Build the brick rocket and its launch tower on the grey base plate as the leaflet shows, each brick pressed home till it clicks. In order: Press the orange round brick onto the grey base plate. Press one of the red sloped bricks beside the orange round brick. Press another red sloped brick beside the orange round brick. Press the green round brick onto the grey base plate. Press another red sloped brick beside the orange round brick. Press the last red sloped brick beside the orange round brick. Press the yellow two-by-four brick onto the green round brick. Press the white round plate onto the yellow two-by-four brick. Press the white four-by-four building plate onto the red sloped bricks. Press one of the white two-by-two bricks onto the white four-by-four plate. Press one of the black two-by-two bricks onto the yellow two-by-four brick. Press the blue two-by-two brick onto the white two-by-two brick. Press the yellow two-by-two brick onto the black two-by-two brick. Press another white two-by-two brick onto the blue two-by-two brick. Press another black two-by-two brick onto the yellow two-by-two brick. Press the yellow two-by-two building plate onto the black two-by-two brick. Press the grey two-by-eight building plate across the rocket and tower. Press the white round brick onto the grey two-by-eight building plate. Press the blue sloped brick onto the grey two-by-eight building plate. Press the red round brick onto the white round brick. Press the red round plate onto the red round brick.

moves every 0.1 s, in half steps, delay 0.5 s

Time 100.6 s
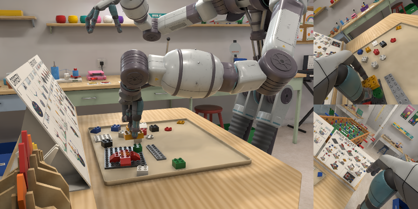C513 R437493619500600500410500456119t521486652i530630654m506630655e491491729 L476581493501600501533500406014t522466653i525421655m509444578e586530490

hold
hold
hold
L500506500500506500500
L499510498500510500500
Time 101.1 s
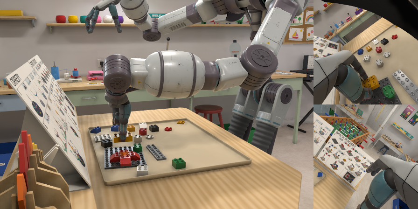C513 R437493619500600500410500456119t521486652i530630654m506630655e491492729 L470585494500600501526501404014t522466653i525421655m509444578e578528493

L499516498
L500520500
L500520500
L500516500
L500510500
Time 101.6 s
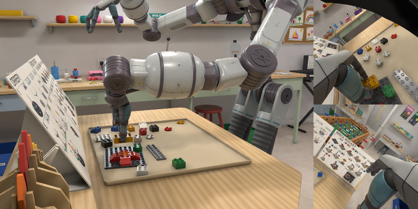C513 R437493619500600500410500456119t521486652i530630654m506630655e491492729 L470586494500600501523501403013t524466653i525420655m509444578e576527494

L500508500
L500506500
Lt502476493
L500502500
L500502500
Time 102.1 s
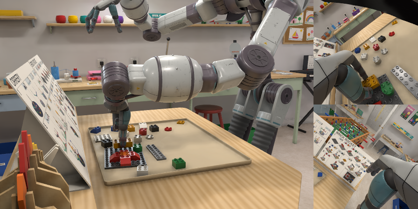C513 R437493619500600500410500456119t521486652i530630654m506630655e491491729 L470590494500600501522501402013t524466653i525420655m509444578e575528495

L500504500
L500506500
L500508500
L500510500
L500510500
